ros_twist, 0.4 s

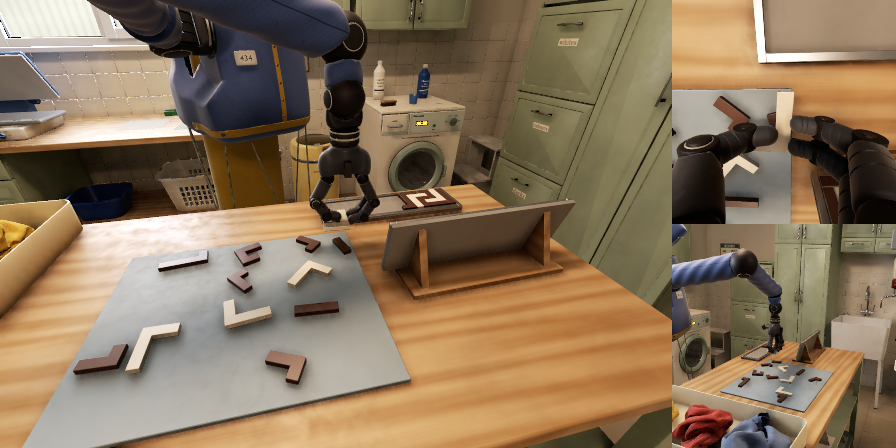R 717 -102 71, 1 -1 -100, 49 87 0, 12, tips 0 -18 159, 15 16 161, -15 16 161. Camera 1202 -486 430, -69 51 -52, 60 80 -1

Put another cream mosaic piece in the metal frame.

twist: {linear: {x: -0.095, y: 0.269, z: -0.005}, angular: {x: 0.00, y: 0.01, z: 0.08}}
gripper: {position: 0.000}
thumb: {thumb_x: 0.000, thumb_y: 0.000, thumb_z: 0.000}
index: {index_x: 0.000, index_y: 0.000, index_z: 0.000}
middle: {middle_x: 0.000, middle_y: 0.000, middle_z: 0.000}
